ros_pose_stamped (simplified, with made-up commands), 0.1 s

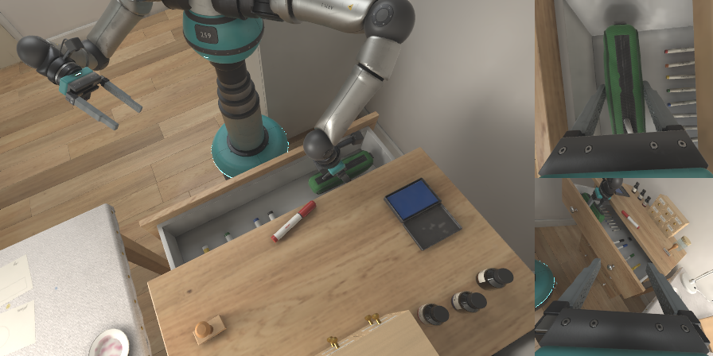R 379 -82 315, 18 86 -47, 91 4 42, 80. L 245 435 68, -29 28 -92, 70 71 0, 61. Camera 688 426 858, -41 -21 -89, -32 94 -8
right_pose: {position: {x: 0.3791, y: -0.0820, z: 0.3149}, orientation: {x: -0.513, y: -0.689, z: -0.464, w: 0.218}}
right_gripper: {position: 0.0800}
left_pose: {position: {x: 0.2451, y: 0.4349, z: 0.0683}, orientation: {x: -0.372, y: -0.905, z: -0.078, w: 0.190}}
left_gripper: {position: 0.0608}

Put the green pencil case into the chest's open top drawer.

right_pose: {position: {x: 0.3791, y: -0.0821, z: 0.3149}, orientation: {x: -0.513, y: -0.689, z: -0.464, w: 0.218}}
left_pose: {position: {x: 0.2450, y: 0.4347, z: 0.0419}, orientation: {x: -0.372, y: -0.906, z: -0.078, w: 0.188}}
left_gripper: {position: 0.0561}
